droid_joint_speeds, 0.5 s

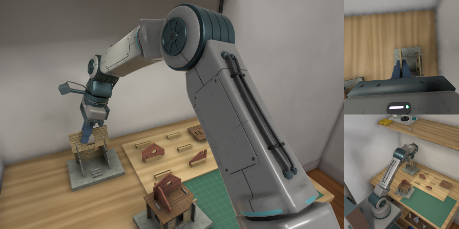R joints 3 46 21 76 10 57 -85, 665 186 159, -1 40 -92, 100 2 0, 4. Torso joints 530. Base. Camera 23 202 592, 77 -38 -51, -43 -90 1

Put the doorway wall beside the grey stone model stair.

[-0.03, 0.02, -0.04, 0.02, 0.04, -0.05, -0.02, 1.00, -0.003, 0.000, 0.000, 0.000]
